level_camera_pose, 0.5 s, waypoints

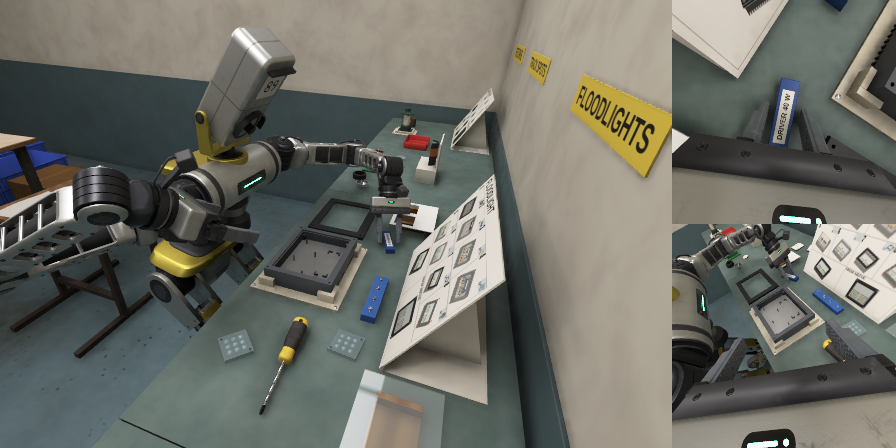R -173 318 537, 57 53 63, 73 4 -69, 110. L 175 546 859, 0 88 -48, -100 0 -1, 42. Base. Camera 566, 2 50 86, 100 -4 0
R457579384557553563573504431110 L544637465500588452400500499042 B500500500

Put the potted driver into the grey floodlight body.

L544637465500588452400500499000
